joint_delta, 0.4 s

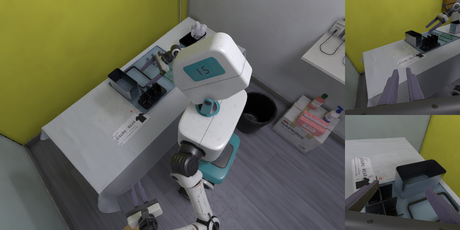R joints 28 54 -24 107 -98 56 -24, 554 -202 927, 53 62 -58, 76 -65 0, 122. L joints -45 23 95 130 -52 97 -45, 206 399 1047, 73 -53 -44, -59 -81 0, 20. Torso joints 334. Base. Camera -19 447 1990, 24 -40 -88, -88 -48 -1

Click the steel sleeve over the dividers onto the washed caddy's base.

R544416445538203515804500
